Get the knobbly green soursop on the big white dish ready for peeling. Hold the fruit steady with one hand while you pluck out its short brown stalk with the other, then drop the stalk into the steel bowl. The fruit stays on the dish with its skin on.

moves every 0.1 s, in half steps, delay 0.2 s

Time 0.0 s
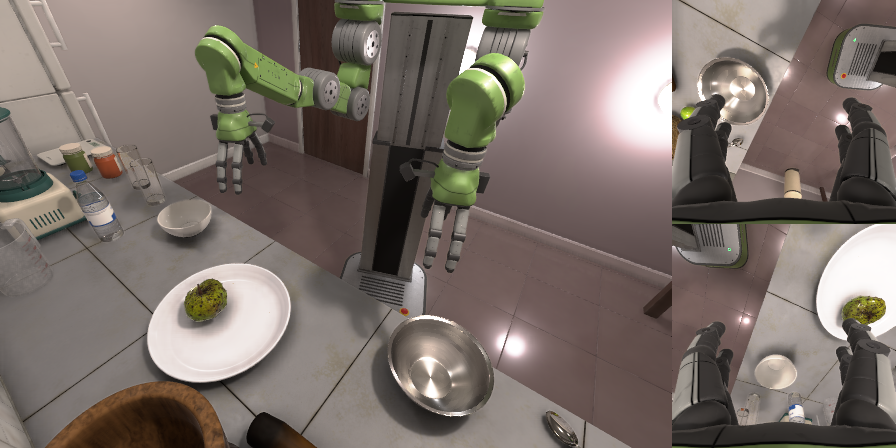C538 R448589415502600497479498402126t518426647i518574647m482574647r482426647e491555473 L549589358497600498521502598126t518574647i518426647m482426647r482574647e585547425

R504498503 L504498503
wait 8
R500498500499498503500 L501498502498502501500
R490494489500482509500t500506500i500494500m500494500r500506500 L493496503497514504500
R481490474500464518500t500512500i500489500m500489500r500511500e496498487 L482492504495528504500e493512499
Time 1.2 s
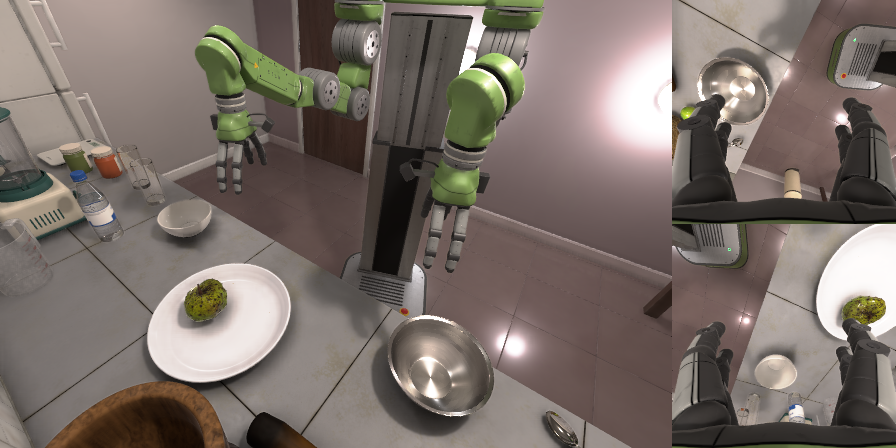C538 R448589415501600497479498402126t518426647i518574647m482574647r482426647e491555473 L549589358497600498521503598126t518574647i518426647m482426647r482574647e585548425

R464490453499440529500t500511500i500489500m500489500r500511500 L469486506490544507500
R448494434496420538500t500509499i500490499m500490499r500511499 L461482507486558507500
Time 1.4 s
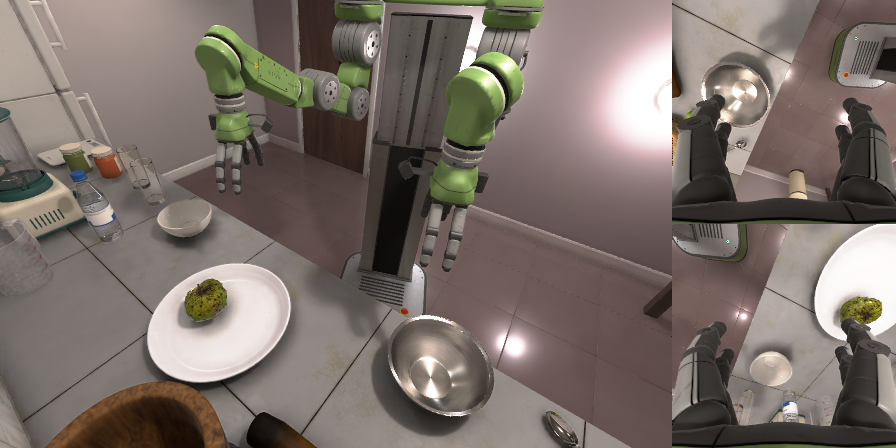C538 R445588412496600497491497400120t518432647i518568647m482568647r482432647e491554472 L547588358495600497530504595126t518574647i518426647m482426647r482574647e585548426

R442494426494412543500t500506500i500489500m500489500r500511500 L457478507484564508500
R443496428492412544500t500505500i500489500m500489500r500511500 L457478507483564506500
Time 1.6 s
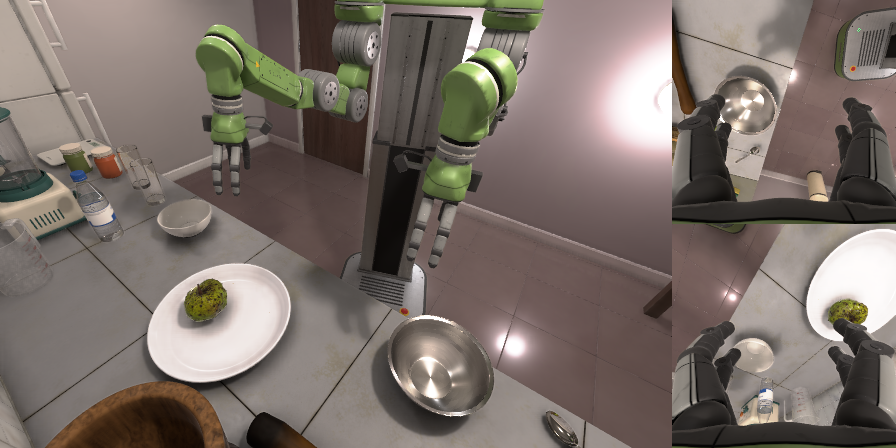C538 R440588405485599494519497402106t518439647i518561647m482561647r482439647e490556468 L543586358492599493548510587126t518574647i518426647m482426647r482574647e584550427

R445498431494416547500t500506500i500488500m500488500r500512500 L457476507480564505500
R448496434496418551500t500507500i500489498m500489498r500511498 L458478509480564505500
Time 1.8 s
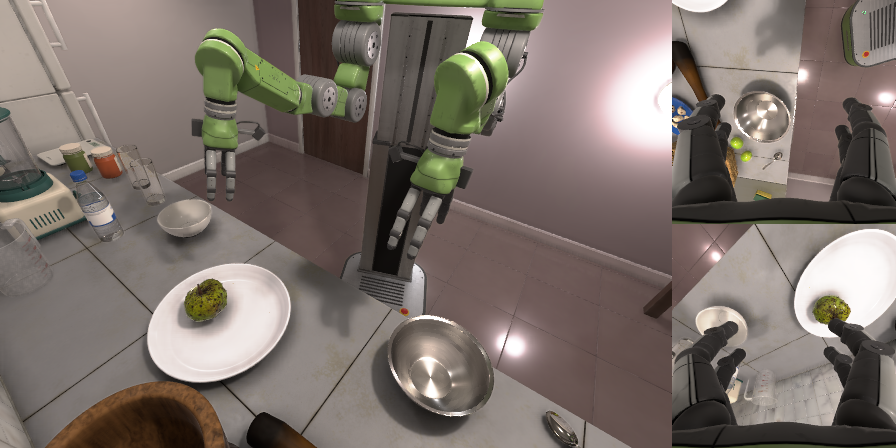C538 R433587397474596485549500413096t518442647i518554647m482554647r482446647e489559465 L538585358487599490567516573126t518574647i518426647m482426647r482574647e583550428

R454494438497420555500t500508500i500489494m500489494r500511494 L458480509479564503500
R460490444499424558500t500508500i500488488m500488488r500512487e504530503 L458480509477564502500e492496511
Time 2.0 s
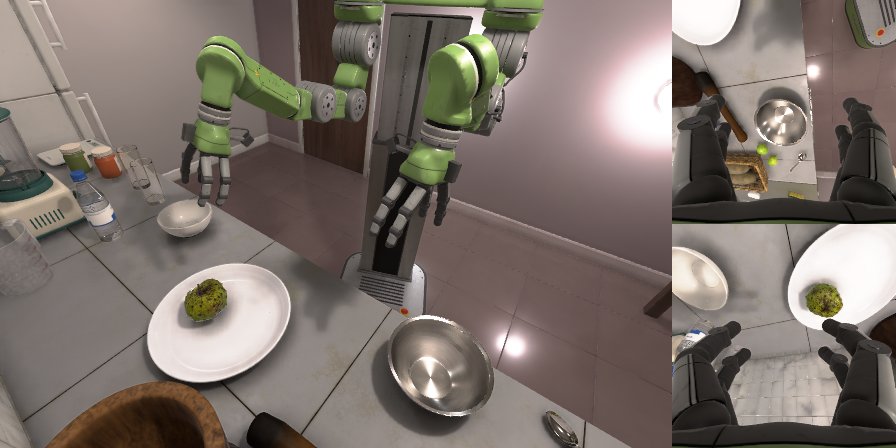C538 R428587392466592478566506425088t518445647i518549647m482549647r482451647e489561465 L534583359484598487578520559126t518574647i518426647m482426647r482574647e582550429

R477484467497434563500t500508498i500487486m500487486r500512486 L459480507476562501500
R493478490492444566500t500509494i500489490m500489490r500511490 L459478507473562500500
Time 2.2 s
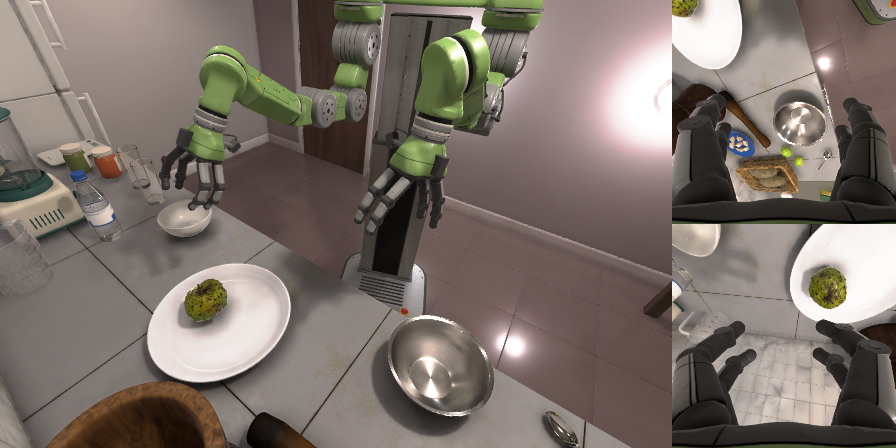C538 R422586383456582464584525452072t518452647i518539641m482539641r482461641e490566465 L528580360479596483591526532126t518574647i518426647m482426647r482574647e581550431

R504474503495450569500t500509491i500490495m500490495r500511495 L460480508473560500500
R504468503502454574500t500510487i500491498m500491498r500510498 L460478508472560498500
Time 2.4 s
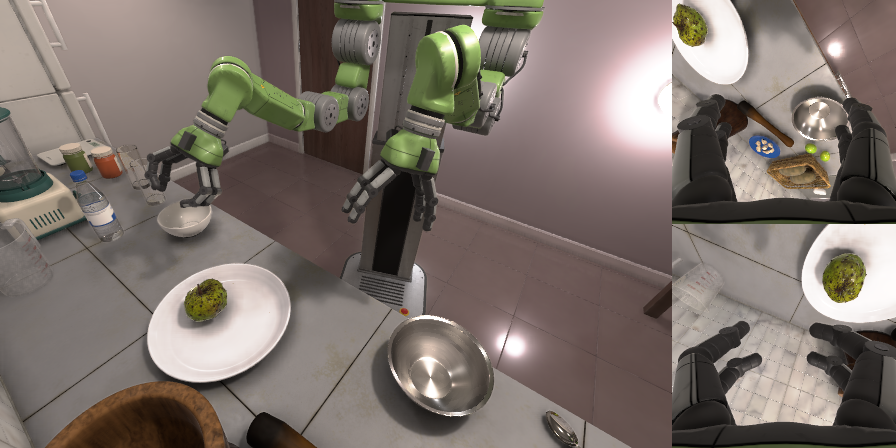C538 R421584381447570453585543469058t518457645i518531632m482531632r482469632e493572470 L523578360475595479596527508126t518574647i518426647m482426647r482574647e580550432

R499468494514456580500t500511489i500489499m500489499r500511499 L457478507470560497500
R491472486523460584500t500509493i500495500m500495500r500505500 L456480506469560495500
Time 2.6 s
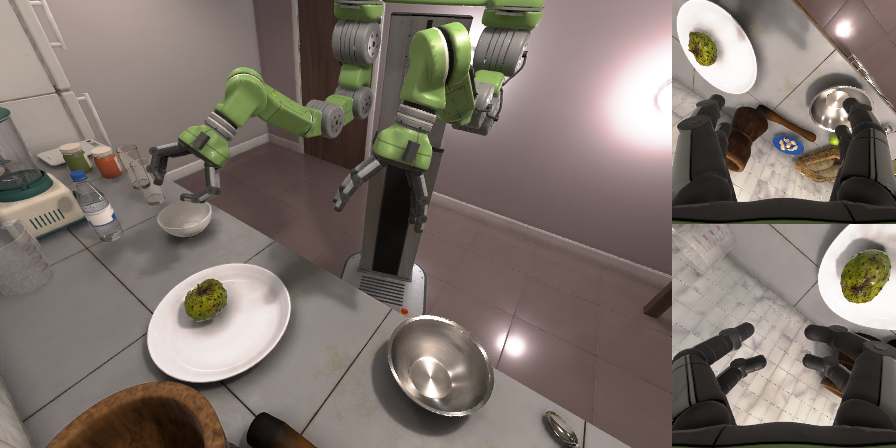C538 R421580381439556444575564483046t518464637i518526631m482526631r482475631e497578475 L519576361471593476595526485126t518574647i518426647m482426647r482574647e579550433

R488472484530464585500t500508497i500495500m500495500r500505500 L456480506469558495500
R488470484535470587500t500507499i500496500m500496500r500503500 L458480505466558494500
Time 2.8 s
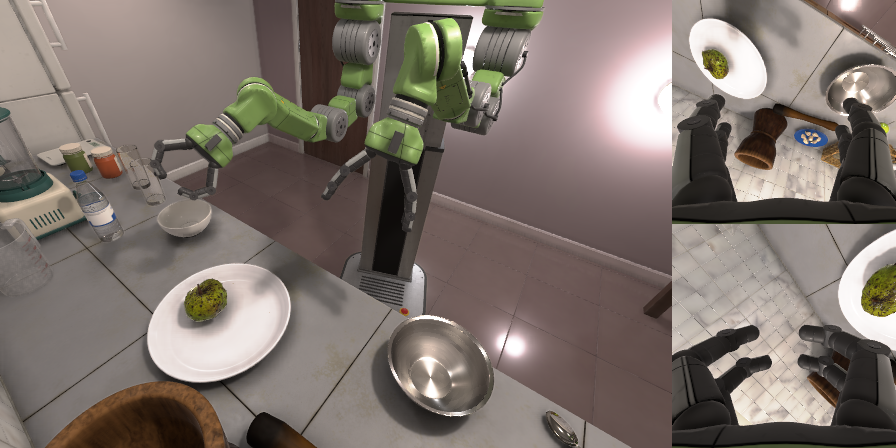C538 R419577379434542438555584498034t518471631i518520631m482520631r482480630e499581478 L514574361467590472590521462126t518574647i518426647m482426647r482574647e577550434

R488466484539476590500t500506500 L459480507463556493500
R489466486542478591500t500505500e503512501 L458480509463554491500e490498511
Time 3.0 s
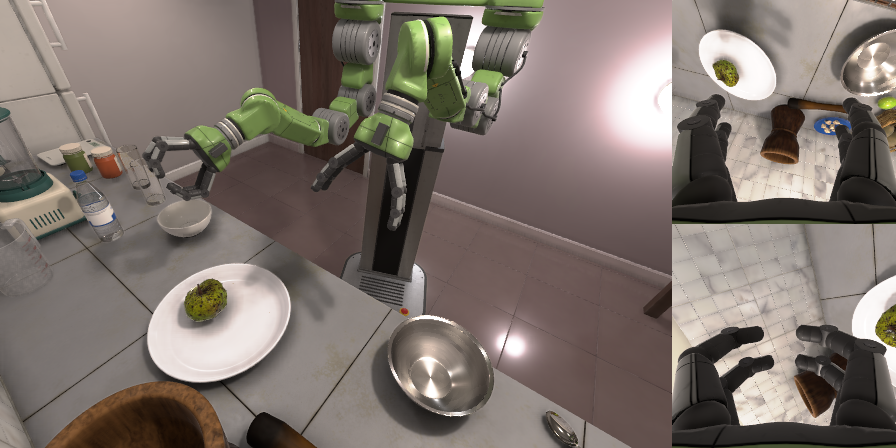C538 R418574377430529435526595514028t518475630i518519631m482519631r482482630e500584479 L509572361463588469580514442126t518574647i518426647m482426647r482574647e576551435

R489466486544482592500t500505500e496514502 L458478509462554490500
R487466486544486592500t500505500e493510499 L460478508462554490500
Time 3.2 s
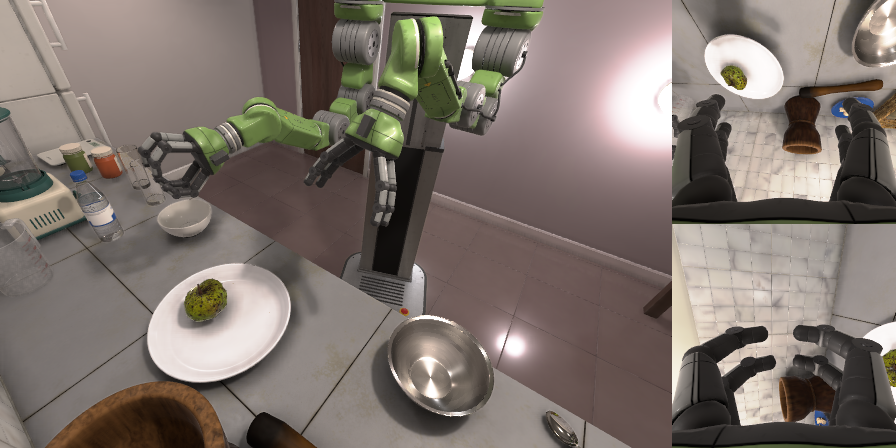C538 R416570375428516432493595530023t518478630i518517631m482517631r482483630e500585479 L504570361459585466567502426126t518574647i518426647m482426647r482574647e575551436

R487466486546488591500t500501499i500497499m500497499r500503499e489504496 L459480507461552488500
R488468488546490587500t500502498i500494497m500494497r500507497 L461480506461550488500
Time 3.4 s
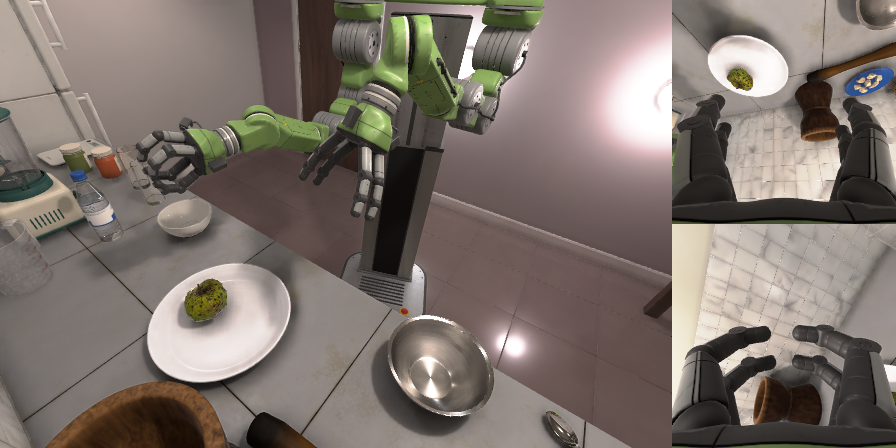C538 R414566373429503430462582543019t518482630i518516631m482516631r482483630e500586479 L499568362456581463551489415126t518574647i518426647m482426647r482574647e574551437

R492476493537492567500t500501500i500501500m500501500r500500501 L469486506469538491500
R494482496524494546500r500498501 L482490504480524494500
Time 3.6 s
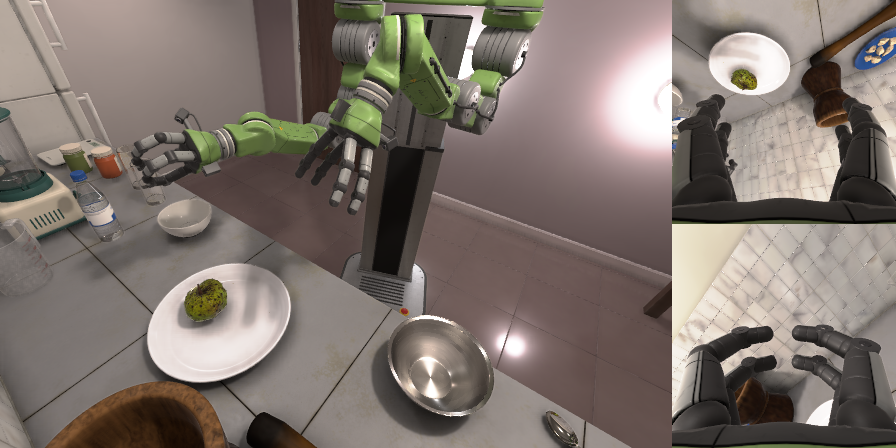C538 R413563371432494427438558553016t518482629i518514630m482514630r482486629e499585479 L495566362452578460534474410126t518574647i518426647m482426647r482574647e573551438

R497484499516496534500 L489490505485516496500
R499486498517496530500 L489492505485516496500
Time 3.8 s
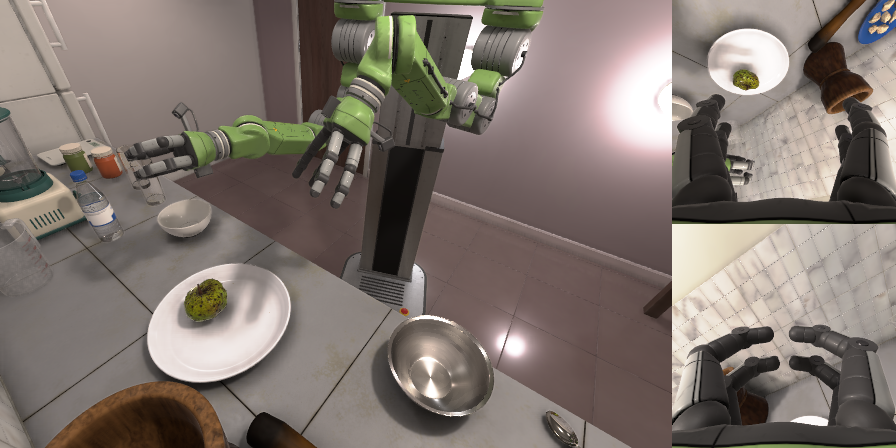C538 R412561371435489425428541557016t518483630i518515630m482515630r482485630e498583479 L492565363450576458525466409126t518574647i518426647m482426647r482574647e572551439

R498486496517498530500 L488492503487516495500
R496486497517498530500 L488492503487516495500
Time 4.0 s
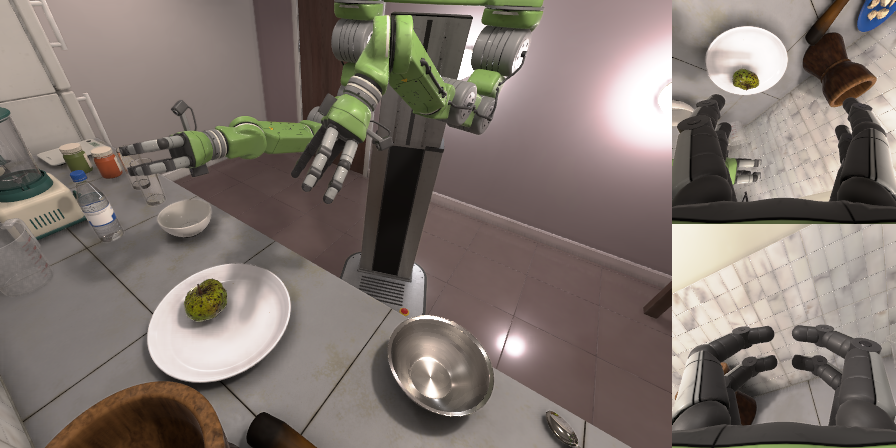C538 R412560370437487423424529558018t518483630i518516630m482516630r482484630e497580480 L491564363449575457519461410126t518574647i518426647m482426647r482574647e572551439

R495482498520496541500 L484490503481520493500
R495478498526494554500e480416496 L478488504473526491500
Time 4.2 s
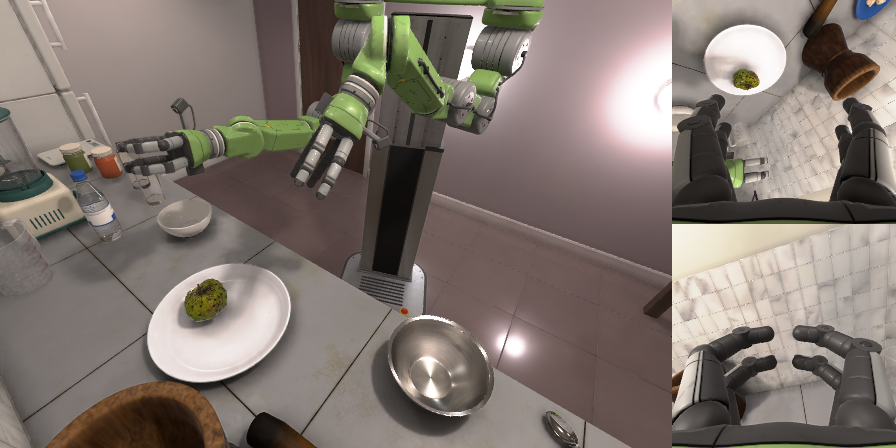C538 R411559370439484422421517559018t518483630i518517630m482517630r482484630e497575480 L489563363448574457513457411126t518574647i518426647m482426647r482574647e571551439

R498478496530492563500e477464493 L471484505468532489500
R495476494536494574500e469494491 L466482508462536485500
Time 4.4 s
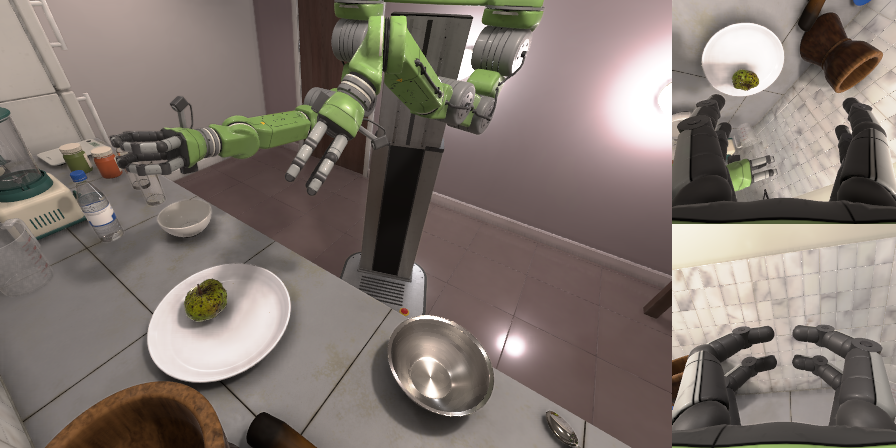C538 R410556369443480420419497558018t518483630i518517630m482517630r482484630e495565480 L487562363447572455503449414126t518574647i518426647m482426647r482574647e570551440

R488468494541494585500 L461480507456540483500
R488466494546492591500 L459482507454542482500
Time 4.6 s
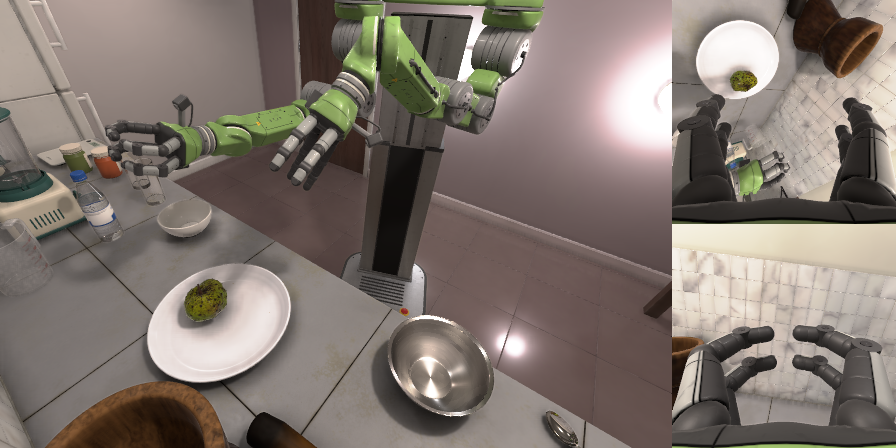C538 R410553368451477416422470554018t518483630i518517630m482517630r482484630e492564479 L483561364444568453490438422126t518574647i518426647m482426647r482574647e569551441

R488464494549492592500 L459480507451542481500
R488464494548492590500 L459478507450540480500
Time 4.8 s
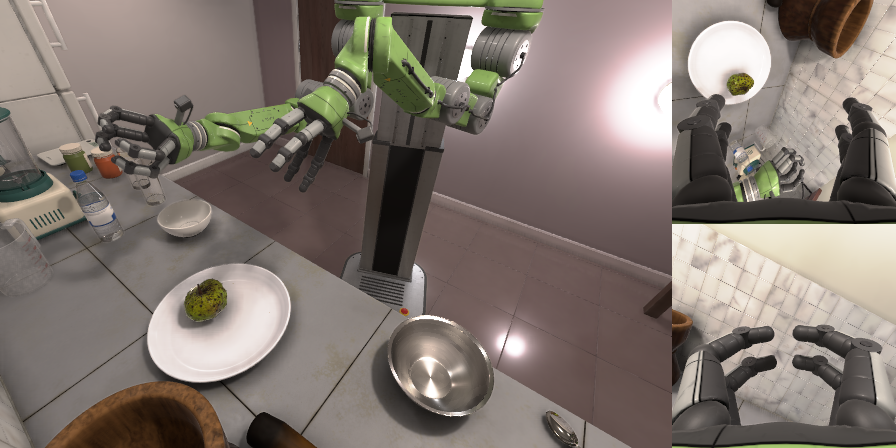C538 R408550367461476411436438545018t518483630i518517630m482517630r482484630e488562478 L478559364441564451474428436126t518574647i518426647m482426647r482574647e567551441

R488462494547490588500e472480491 L457478507448538479500e484492508
R487462495548484586500 L459480507448536479500
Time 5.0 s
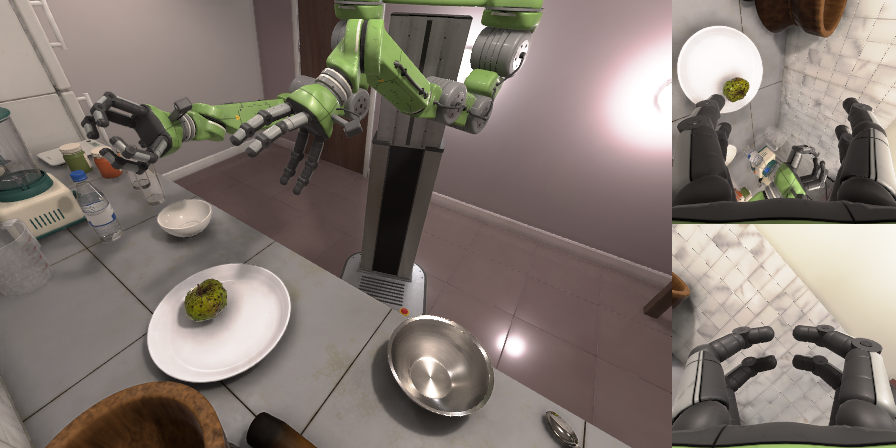C538 R407547366470480407459414531018t518483630i518517630m482517630r482484630e484559477 L473557364439560448460420455126t518574647i518426647m482426647r482574647e566551442

R484462494548480581500 L460480508448536479500
R486462494546476578500 L457478507447534477500
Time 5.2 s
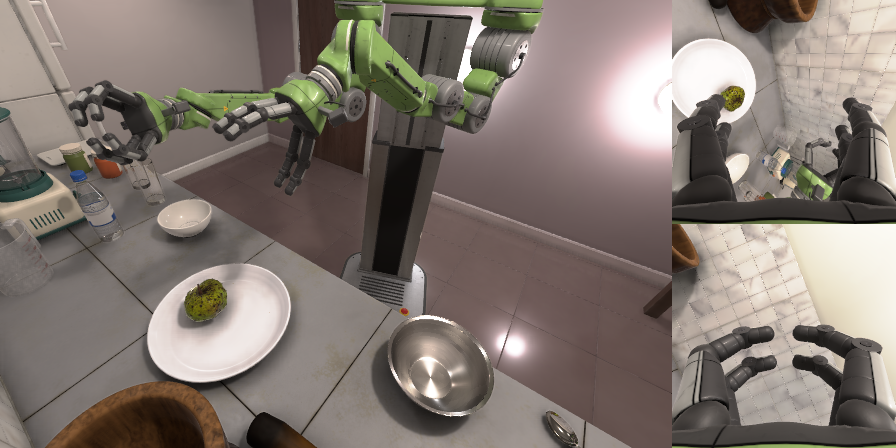C538 R406544365480489403487402514018t518483630i518517630m482517630r482484630e478557476 L468555365436555446449417476126t518574647i518426647m482426647r482574647e564551443

R488466494544472574500 L457482507447532477500
R491464500540464574500 L459480507446530475500
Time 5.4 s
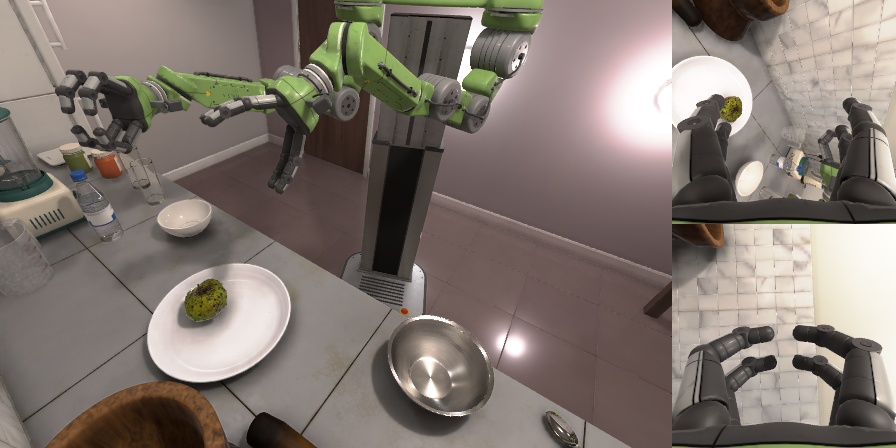C538 R404540364489501401515401498018t518483630i518517630m482517630r482484630e472551473 L463552365434550444440420499126t518574647i518426647m482426647r482574647e562550444

R495464507534456575500 L461480506446528475500
R501466515527450569500 L459478507446526475500
